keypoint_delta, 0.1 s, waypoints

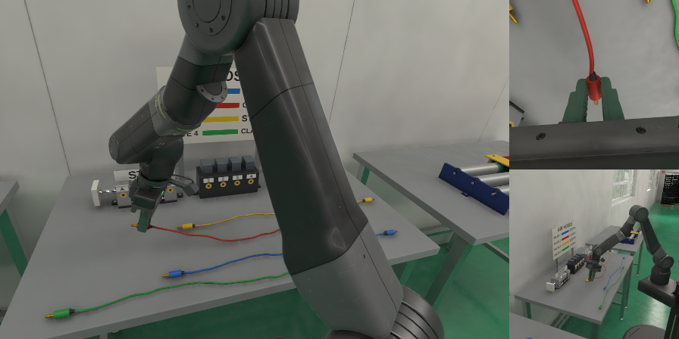R -236 474 563, -26 97 0, -1 0 -100, 15. Base. Camera 1423, 4 47 88, 100 -7 0

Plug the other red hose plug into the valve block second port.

R541502531506499499497499529 B500500500
